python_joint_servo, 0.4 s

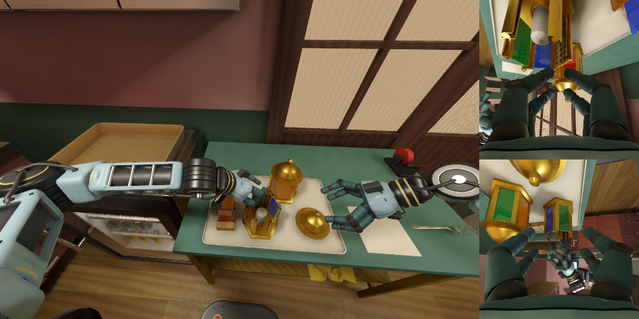R joints 60 95 -65 127 -52 57 27, 375 -222 1016, 11 70 -71, -99 16 0, 69, tips 19 -43 131, 19 43 131, -19 43 131, -19 -43 131. L joints 78 44 -87 128 -125 52 127, 431 -22 993, 40 -59 -71, 82 57 -1, 13, tips 19 15 131, 19 -15 131, -19 -14 131, -19 15 131. Torso joints 706. Base. Camera 135 6 1410, 72 6 -70, 8 -100 0
right.servo_j([1.047, 1.666, -1.143, 2.211, -0.906, 1.002, 0.477])
right.gripper.move(0.069)
right.move_thumb(0.019, -0.043, 0.131)
right.move_index(0.019, 0.043, 0.131)
right.move_middle(-0.019, 0.043, 0.131)
right.move_ring(-0.019, -0.043, 0.131)
left.servo_j([1.357, 0.774, -1.524, 2.242, -2.190, 0.907, 2.221])
left.gripper.move(0.013)
left.move_thumb(0.019, 0.015, 0.131)
left.move_index(0.019, -0.015, 0.131)
left.move_middle(-0.019, -0.014, 0.131)
left.move_ring(-0.019, 0.015, 0.131)
torso.move(0.706)
base.move(0.000, 0.000, 0.000)

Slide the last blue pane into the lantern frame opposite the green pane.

right.servo_j([1.047, 1.664, -1.142, 2.211, -0.908, 1.003, 0.479])
right.gripper.move(0.070)
right.move_index(0.019, 0.044, 0.131)
left.servo_j([1.372, 0.939, -1.492, 1.998, -1.447, 0.778, 1.205])
left.gripper.move(0.014)
left.move_middle(-0.019, -0.015, 0.131)
